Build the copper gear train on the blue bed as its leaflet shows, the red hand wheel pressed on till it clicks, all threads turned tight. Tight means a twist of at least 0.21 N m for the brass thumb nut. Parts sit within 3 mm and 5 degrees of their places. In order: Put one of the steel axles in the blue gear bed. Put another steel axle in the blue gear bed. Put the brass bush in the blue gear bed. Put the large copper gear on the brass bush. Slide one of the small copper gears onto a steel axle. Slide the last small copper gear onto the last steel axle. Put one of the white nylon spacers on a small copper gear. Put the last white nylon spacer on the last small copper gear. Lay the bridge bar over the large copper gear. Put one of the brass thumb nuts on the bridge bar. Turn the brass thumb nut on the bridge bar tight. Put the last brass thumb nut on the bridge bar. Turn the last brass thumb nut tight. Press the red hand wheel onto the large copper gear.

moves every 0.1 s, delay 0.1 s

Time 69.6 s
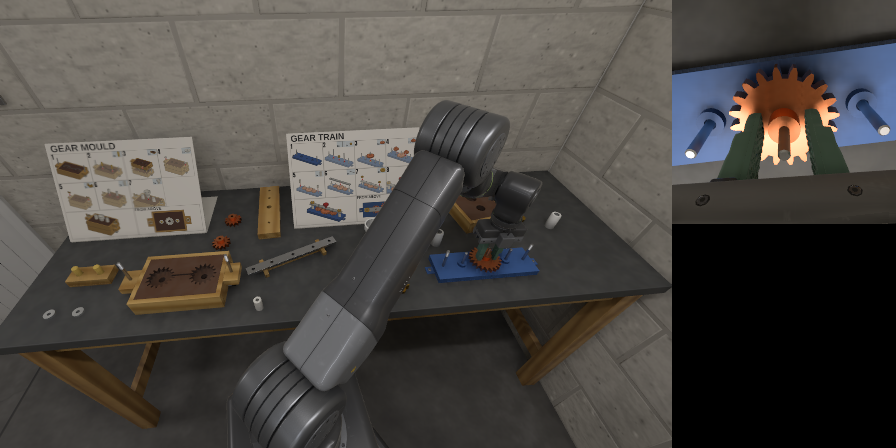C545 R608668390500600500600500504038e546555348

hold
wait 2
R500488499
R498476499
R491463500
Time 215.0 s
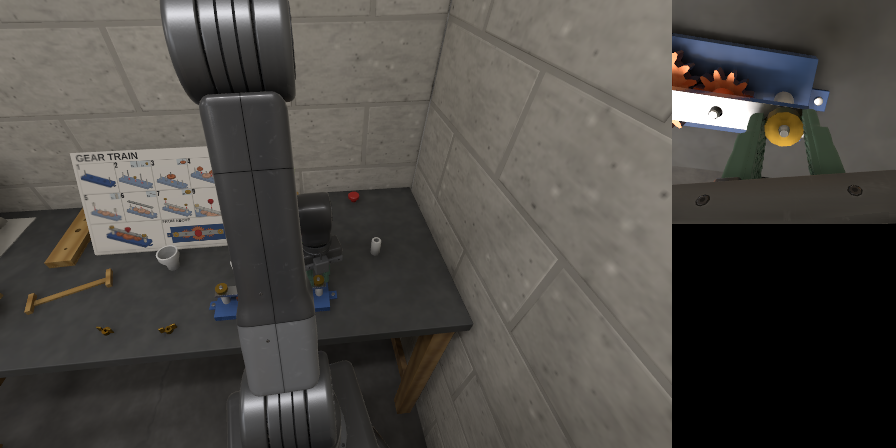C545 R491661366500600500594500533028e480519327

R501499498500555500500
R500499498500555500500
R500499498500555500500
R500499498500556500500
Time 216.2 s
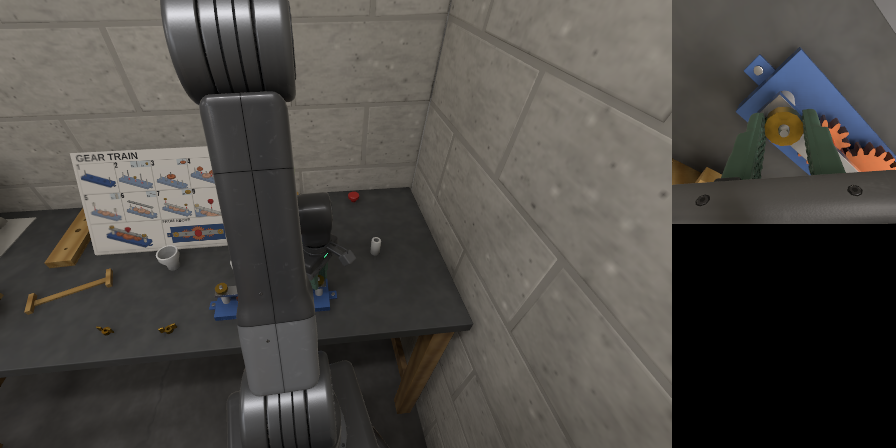C545 R491661365500600500438500422028e480519327

R500499499
hold
hold
R500499499500502500514
hold
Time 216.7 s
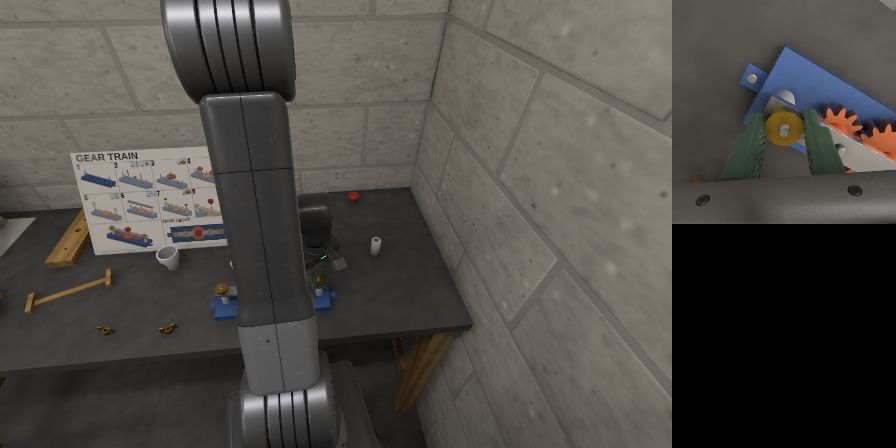C545 R491661365500600500424500435029e480519327

R500499499500501500500
hold
hold
hold
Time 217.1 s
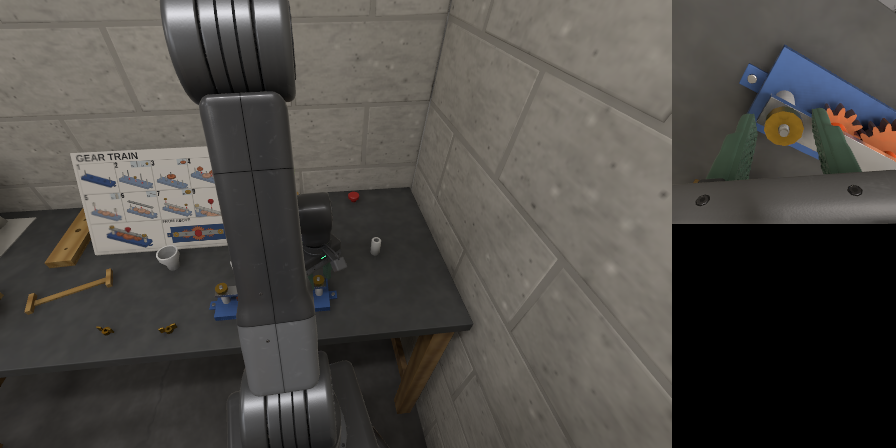C544 R491661365500600500423500436043e480519327

hold
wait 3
R500501500
hold
hold
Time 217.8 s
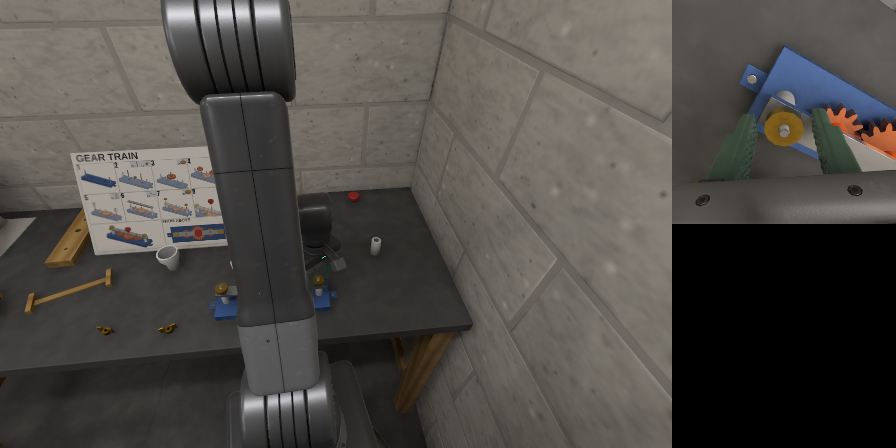C544 R491662365500600500423500436043e480519327

hold
R500490501
R501480504500498500500
R504474513500491500500
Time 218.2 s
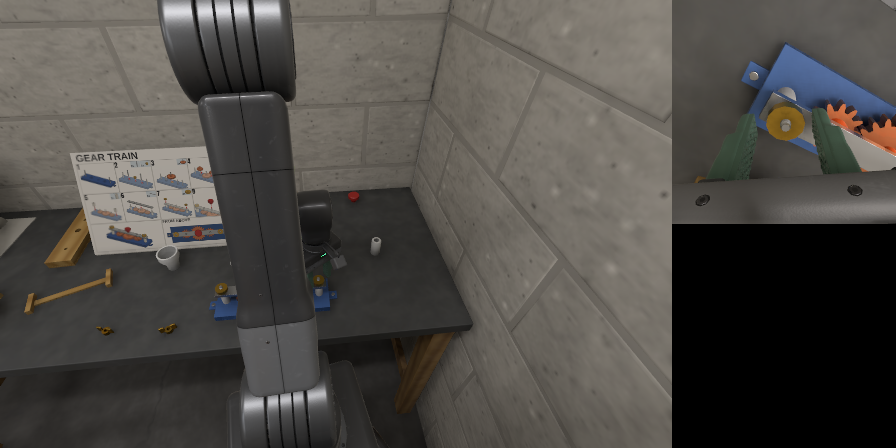C545 R491659366500600500423500436043e480519326

R507473524500482500511
R509478535500473500500
R511486542500467500500
R513494547500465500500
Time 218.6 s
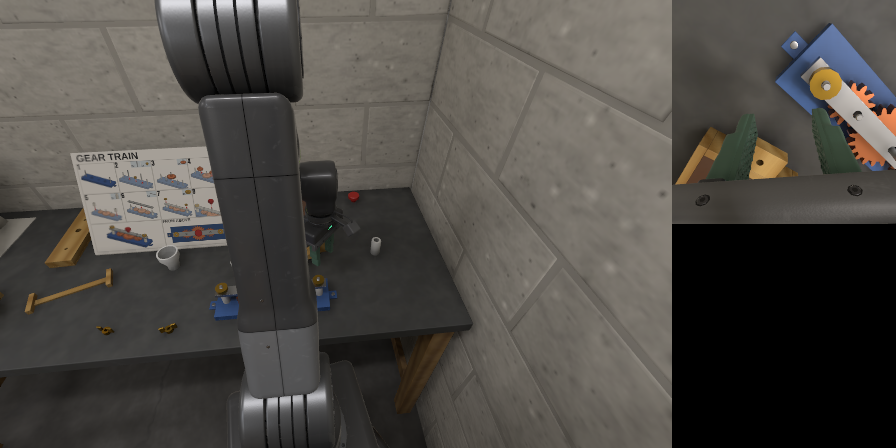C544 R494649376500600500442500419043e482517321

R513498550500465500500
R513499551500464500500
R513499551501463500500
R514500551501463500500
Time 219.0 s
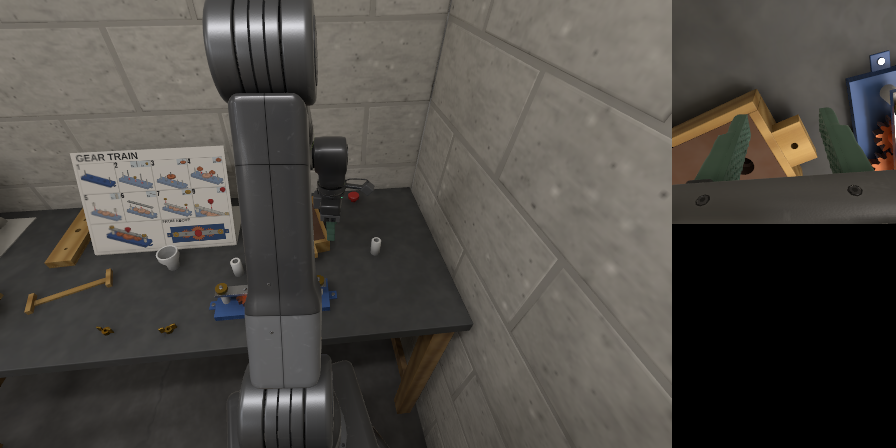C545 R500647400499600499498499400054e485523335

R514500550501463499500
R514499550501463499500
R513499550500462500500
R513499551500462500500
